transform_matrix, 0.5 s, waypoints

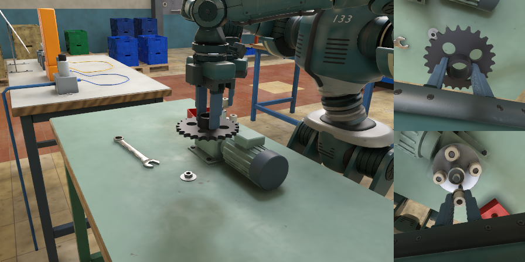R 372 -91 145, 0 -1 -100, 71 -70 0, 21. L 554 112 183, 1 0 -100, 0 100 0, 42. Base. Camera 885 651 405, -46 -81 -37, -87 49 1
right matrix: 0.704 0.710 -0.001 0.372 0.710 -0.704 -0.005 -0.091 -0.004 0.003 -1.000 0.145; gripper: 0.021
left matrix: -1.000 0.005 0.015 0.554 0.005 1.000 -0.005 0.112 -0.015 -0.005 -1.000 0.183; gripper: 0.042
base: 0.000 0.000 0.000

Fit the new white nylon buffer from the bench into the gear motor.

right matrix: 0.710 0.704 0.007 0.374 0.704 -0.710 -0.004 -0.094 0.003 0.008 -1.000 0.117; gripper: 0.000
left matrix: -1.000 0.005 0.015 0.554 0.004 1.000 -0.005 0.112 -0.015 -0.005 -1.000 0.186; gripper: 0.032
